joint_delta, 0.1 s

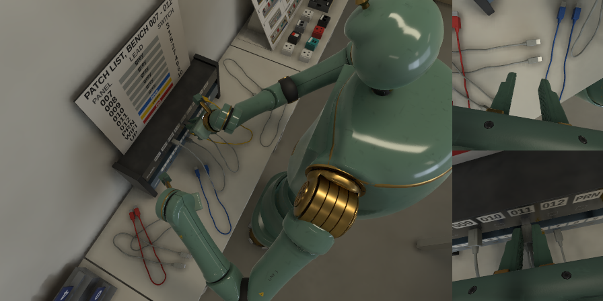R joints 44 -9 -60 90 29 -116 98, 506 86 177, 71 1 -71, 1 -100 0, 14. L joints 11 47 3 126 113 -136 35, 377 342 176, 17 -17 -97, -71 -70 -1, 33. Torso joints 373. Base. Camera 165 437 998, 21 -35 -91, -88 -47 -2

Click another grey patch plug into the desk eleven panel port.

R508500501487501512495486 L502499499498500500499500
